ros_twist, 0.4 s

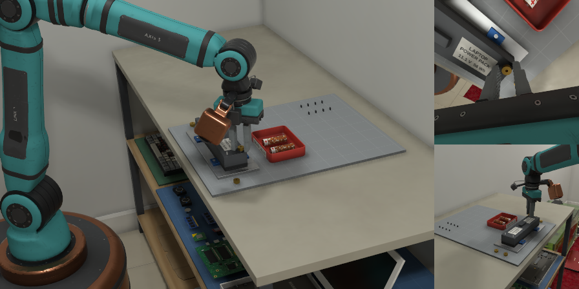R 651 -217 73, 0 0 -100, 91 -40 0, 22. Camera 541 -1786 898, 3 89 -46, 100 -7 -7

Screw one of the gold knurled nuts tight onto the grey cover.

twist: {linear: {x: 0.000, y: 0.000, z: 0.000}, angular: {x: 0.01, y: 0.02, z: 2.01}}
gripper: {position: 0.022}
